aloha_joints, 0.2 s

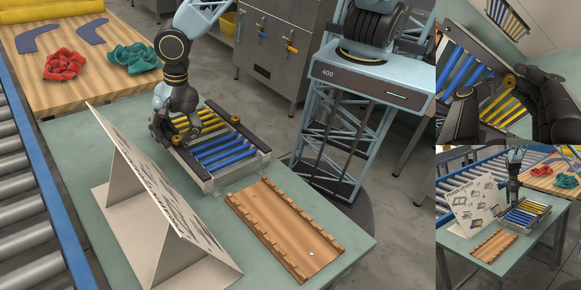R joints 3 42 -33 110 35 39 13, 605 -303 859, 0 0 -100, 33 -94 0, 25, tips 0 -24 176, 30 19 178, 0 25 179, -30 18 177. Torso joints 482. Base. Camera 1130 180 1415, -65 -42 -63, -58 81 5
[0.061, 0.724, -0.577, 1.919, 0.612, 0.677, 0.218, 0.17, 0.000, -0.024, 0.176, 0.030, 0.019, 0.178, 0.000, 0.025, 0.179, -0.030, 0.018, 0.177, 0.482, 0.000, 0.000, 0.000]

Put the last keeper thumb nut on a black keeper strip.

[-0.022, 0.767, -0.690, 1.916, 0.724, 0.724, 0.561, 0.07, 0.000, -0.018, 0.174, 0.030, 0.018, 0.177, 0.000, 0.016, 0.177, -0.030, 0.017, 0.177, 0.482, 0.000, 0.000, 0.000]
